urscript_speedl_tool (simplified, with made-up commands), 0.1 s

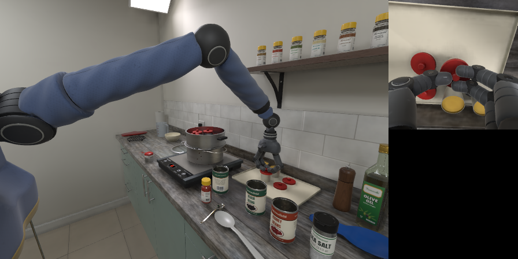R 364 412 826, 0 100 1, -55 -1 84, 1, tips 0 -13 156, 15 14 157, -15 7 158. Base. Camera 468, -1 22 98, 100 3 0

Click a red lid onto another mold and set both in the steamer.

speedl(in_tool([-0.004, 0.000, -0.024, 0.00, 0.00, 0.00]), a=5)
rq_move(255)
set_thumb([0.000, 0.000, 0.000])
set_index([0.000, 0.000, 0.000])
set_middle([0.000, 0.000, 0.000])
set_base([0.000, 0.000, 0.00])
